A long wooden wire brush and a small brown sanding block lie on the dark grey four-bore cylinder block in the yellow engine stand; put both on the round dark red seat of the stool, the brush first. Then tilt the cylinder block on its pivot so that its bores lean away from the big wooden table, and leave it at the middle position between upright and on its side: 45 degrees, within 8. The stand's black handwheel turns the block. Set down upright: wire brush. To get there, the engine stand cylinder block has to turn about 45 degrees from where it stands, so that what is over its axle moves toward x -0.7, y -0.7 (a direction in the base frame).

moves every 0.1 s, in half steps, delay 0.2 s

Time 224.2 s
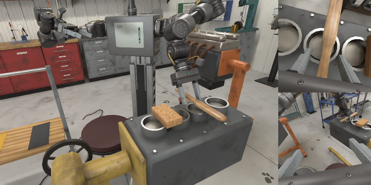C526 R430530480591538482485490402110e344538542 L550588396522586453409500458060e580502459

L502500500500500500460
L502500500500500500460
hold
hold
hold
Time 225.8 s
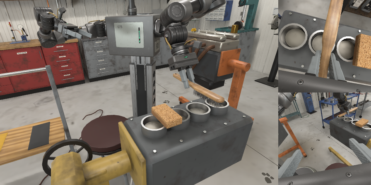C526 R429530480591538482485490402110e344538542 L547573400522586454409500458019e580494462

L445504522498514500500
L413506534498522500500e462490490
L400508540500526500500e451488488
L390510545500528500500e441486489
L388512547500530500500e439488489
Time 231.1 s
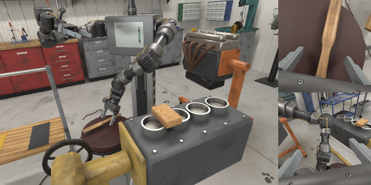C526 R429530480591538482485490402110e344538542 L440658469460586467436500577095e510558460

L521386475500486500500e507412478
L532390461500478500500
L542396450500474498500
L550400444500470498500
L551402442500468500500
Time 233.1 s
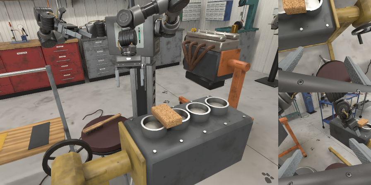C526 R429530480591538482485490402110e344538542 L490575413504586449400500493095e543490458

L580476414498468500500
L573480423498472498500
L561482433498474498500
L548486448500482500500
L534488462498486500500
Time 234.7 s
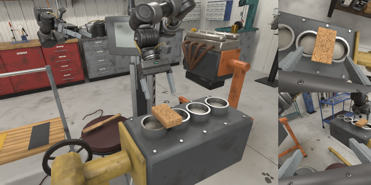C526 R429530480591538482485490402110e344538542 L518576382521586453409500459095e545500454

L513546477e499548486
L509532484e502538490
L504516492e504524494
L502508498
hold
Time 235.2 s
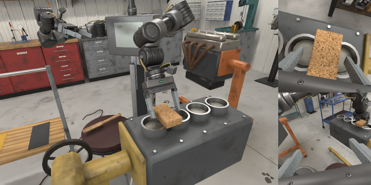C526 R429530480591538482485490402110e344538542 L521588375521586453409500459095e545511450

hold
L500498500
L500498500500500500460
L500498500500500500460
L500500500500500500460
L500500500500500500460
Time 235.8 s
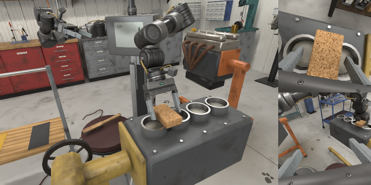C526 R429530480591538482485490402110e344538542 L521589375521586453409500459093e545511450

L500500500500500500460
L500500500500500500490
L498492504500500500490
L496478508500500500490
L495458512
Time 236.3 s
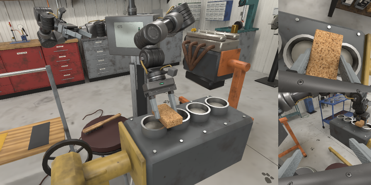C526 R429530480591538482485490402110e344538542 L521589375521586453409500459061e545511450

L493442516
L493438520
L493442518
L495460514
L496478506
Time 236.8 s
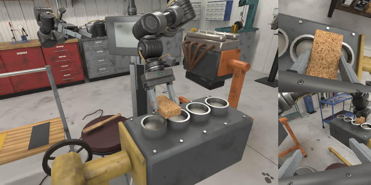C526 R429530480591538482485490402110e344538542 L519578378521586453409500459061e547503452

hold
hold
hold
L479504519500508500500
L456506542500518500500
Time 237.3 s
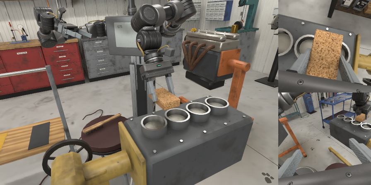C526 R429530480591538482485490402110e344538542 L519574380521586453409500459061e546502453

L433510565500528500500
L421512578500532500500
L414520584500536500500e496490504
L412526584500538500500e488492503
L412534584502540500500
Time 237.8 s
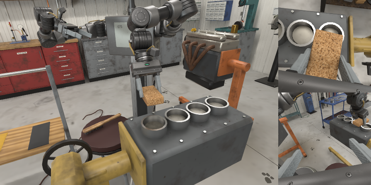C526 R429530480591538482485490402110e344538542 L503576394510585449402500480061e548500454

L412540582502540500500
L417552580502540500500
L419562578500542500500
L423570573500542502500
L429578569500542502500
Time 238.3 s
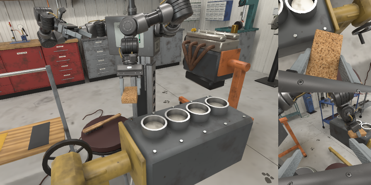C526 R429530480591538482485490402110e344538542 L482587414494586449401501514061e542503453

L435588563500540500500e468552491
L441594559500540500500
L446600552502538500500
L450602550502538502500
L454606546500538502500
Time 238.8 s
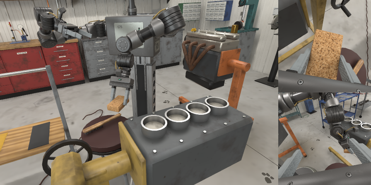C526 R429530480591538482485490402110e344538542 L467609429477586454411501546061e534517450

Re500498500 L456608546500538502500e482580499
L458610544500534500500
L460608540500532500500
L469610531500526500500
L479606521500520502500
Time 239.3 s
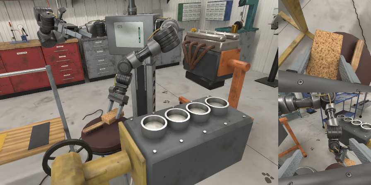C526 R429530480591538482485490402110e344538542 L456635440465586463428500570061e529537450

L487598515500512502500e497588516
L492586508e501584518
L496570502500502500500
L500558500
L502540500
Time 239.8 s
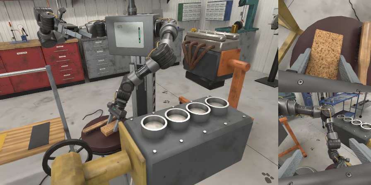C526 R429530480591538482485490402110e344538542 L452658444461586467436500577061e527557454

L502528502
L500514500
L500506500
hold
L500502500500500500500
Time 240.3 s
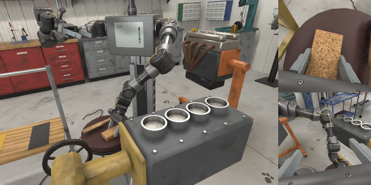C526 R429530480591538482485490402110e344538542 L452664444461586467436500577061e527561456

hold
L500500500
hold
hold
hold
L500500500500500500529
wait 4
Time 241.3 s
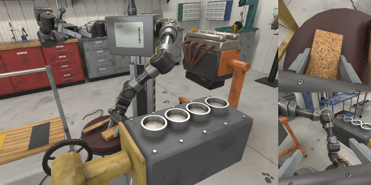C526 R429530480591538482485490402110e344538542 L452664444461586467436500577079e527562456

hold
L500492500
L500476500
L500452498
L500424494496502498500
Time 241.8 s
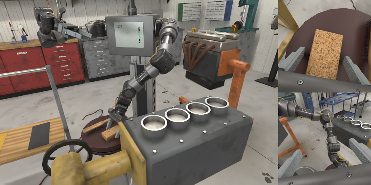C526 R429530480591538482485490402110e344538542 L452662444461586467436500577090e527560455

L499408484490506494500
L497406470482512491500
L494420460475518487500
L492438452471522483500e470438497
L492458452469522483500
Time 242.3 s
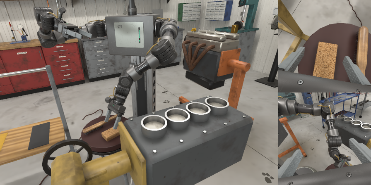C526 R429530480591538482485490402110e344538542 L452642439462584461442512581090e527546452

L492468452469522483500
L494476454469522483500e484492505
L494480454469520483500e494506502
L494484456469520483500e498514502
L492486454469522483500e496510502
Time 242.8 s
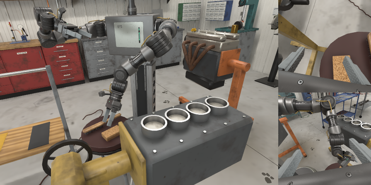C526 R429530480591538482485490402110e344538542 L450634427465577447461540583090e522539452

L492486456469522483500e492502502
L492486456469522483500e494504502
L492484458469522485500e500508502
L494486458469522485500e504514502
L494486458469522485500e506510500
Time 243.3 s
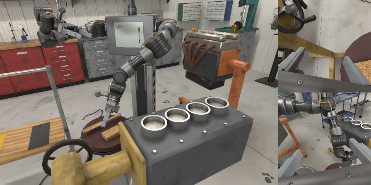C526 R429530480591538482485490402110e344538542 L448631417465567435483564575090e521541453

L492484458469522485500e504508500
L490484458469522483500e502504500
L490486458469522483500e494506502
L490486458467522483500e496506502
L490484458469522485500e494504502
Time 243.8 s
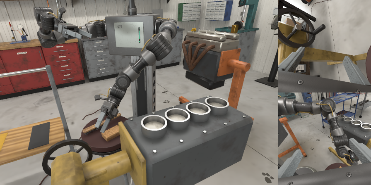C526 R429530480591538482485490402110e344538542 L446628406460554426506582557090e521543453

L490482458469520485500e496506502
L490484458469522485500e494510502
L490486460471520485500e494516502
L490486460473520487500e498512504
L493486466477516489500e500516502
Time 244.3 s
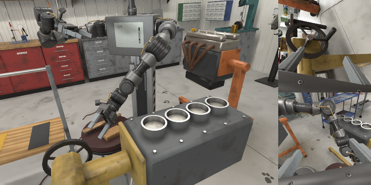C526 R429530480591538482485490402110e344538542 L443624396452540422525592531090e520545453

L495490474482512491500e502516502
L495492482488508493500e504510502
L498496490492506496500e500506502
hold
hold
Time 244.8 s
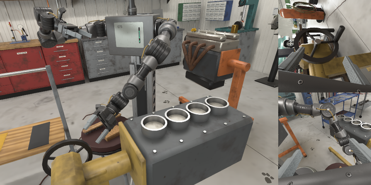C526 R429530480591538482485490402110e344538542 L442622390447533421534593515090e520548454

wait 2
R500498500e500502498 L500498500e502498498
Re502504496 Le504500496
Re502508494 Le508502494
Re504510494 Le510502494
Re504514492 Le512504491
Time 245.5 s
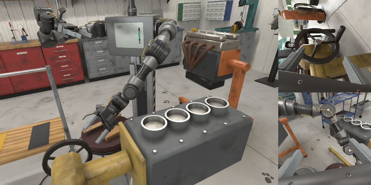C526 R429530480591538482485490402110e344538542 L442622390447532422534593515090e521548453

Re506514490 Le514504493
Re506514490 Le512506493
Re506512492 Le512506493
Re506514492 Le512508493
Re506514492 L500500502e512510495
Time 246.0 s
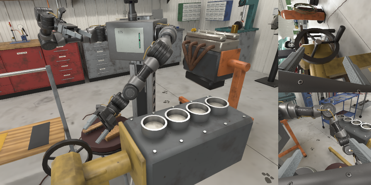C526 R429530480591538482485490402110e345542540 L442621390447532421534593515090e523549452

Re506510494 Le508508498
R500500500e504508496 L500500500e506506498
Le504508498
hold
hold
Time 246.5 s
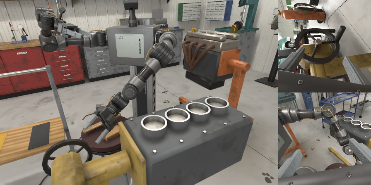C526 R429530480591538482485490402110e346544538 L442622390447532421534593515090e525552451

hold
hold
hold
L495518480498494498460
L488536458496488498460
L486550447496484498460
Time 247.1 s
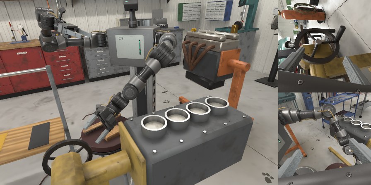C526 R429530480591538482485490402110e346544538 L442622390447532421534593515090e525553451

L488546444496484498460
L498534446496488498460
R502500502 L508518452498492498460
L514506461498496500460
L513500471500498500468
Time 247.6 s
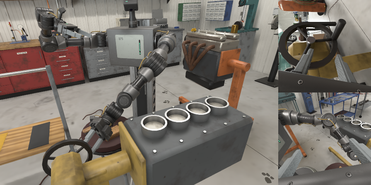C526 R429530480591538482485490402110e346544538 L439631377457530415534593515039e515567455

hold
L504500492
hold
hold
L509498482
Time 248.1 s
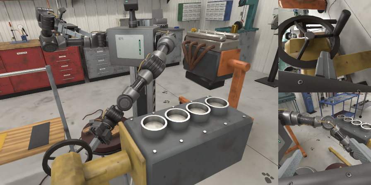C526 R429530481591538482485490402110e346544538 L441631373457530415534593516000e515568456

L515492473498496500500
L520486465498492498500
L524480461496490498500
L524468461
L524456459492490500500
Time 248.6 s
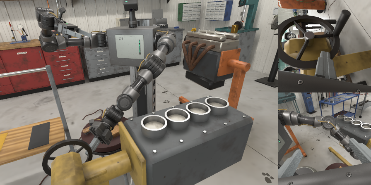C526 R429530481591537482485490402110e346544538 L441631373458532415535592517000e515567456

L524446459
L522446457
L518450455
L516452453
L512450451
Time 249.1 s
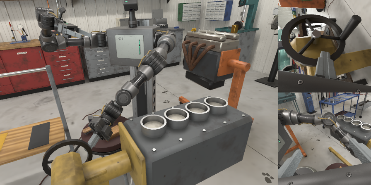C526 R429530481591537482485490402110e346544538 L441625374459532415536592518000e516562454

L510454452
L506454450
L504456448
L502460448
L502464448
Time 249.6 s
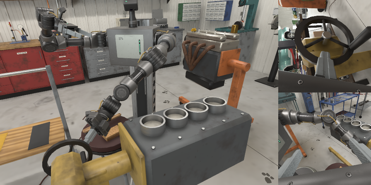C526 R429530481591537482485490402110e346544538 L439617373459532414535592517000e515558454

L500466446494494502500
L498468446496498502500
L498470446496500502500
L498474448496500502500
L500480462496498502500
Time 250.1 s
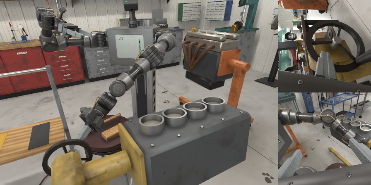C526 R429530481591537482485489402110e346544538 L434612370457532416535592517000e512556455

L503488478
L504492498494492502500
L503496516494492500500
L516500541494492500500
L529510567
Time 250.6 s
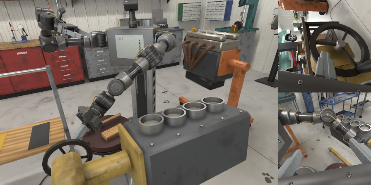C526 R429530480591538482485490402110e346544538 L433610370458531415534592517000e512555455

L543528578
L549548576500502500500
L546576554504510502500
L541592528506516502500
L534594511508520504500e536554492
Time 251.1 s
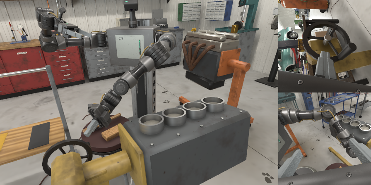C526 R429530480591538482485490402110e346544538 L441617385458530414534593516000e519551453

L528580505506518504500e534560495
L522562501506514504500e530548499
L514546501504512502500e518536501
L506524502e510524500
Le508512500
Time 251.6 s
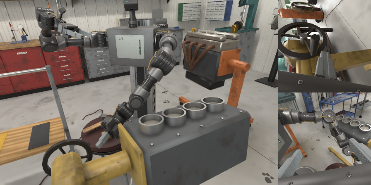C526 R430530480591538482485490402110e346544538 L448637388446533423534593516000e527563451

hold
hold
L480506491
L461510482
L451504480
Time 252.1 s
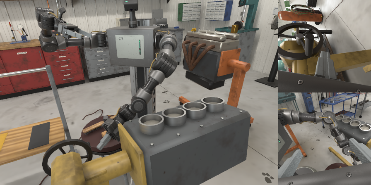C526 R430530480591538482485490402110e346544538 L447638387445533424534593516000e528565452

L461490484
L478484491
L492480496
L500474500
L504464502
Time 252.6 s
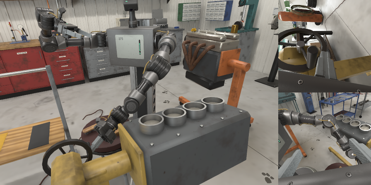C526 R429530480591538482485490402110e346544538 L439637384445533424534593516000e521567454

L502452500
L500432500
L498420498
L492416494
L486422491
